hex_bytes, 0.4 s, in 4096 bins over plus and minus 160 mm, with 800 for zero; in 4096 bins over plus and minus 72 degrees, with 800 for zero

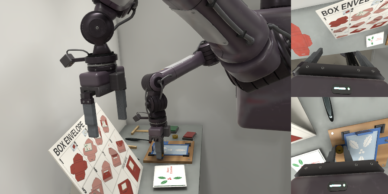R 20 481 1056, 0 100 0, 30 0 95, 25. L -98 200 624, 1 100 0, 43 0 90, 110. Base. Camera 511, -2 23 97, 100 8 0

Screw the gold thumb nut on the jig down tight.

8017FC8038007FCA12FFF800800800800800800000800800800
